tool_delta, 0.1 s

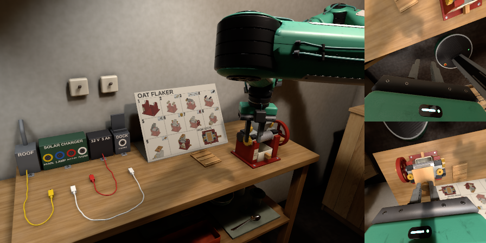R 349 342 1000, 0 100 0, -88 0 -48, 20. L 248 386 765, -1 100 1, 100 1 -3, 29. Base. Camera 1447, 1 40 92, 100 -3 0

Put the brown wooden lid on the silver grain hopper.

R499499506500500500494 L500500500
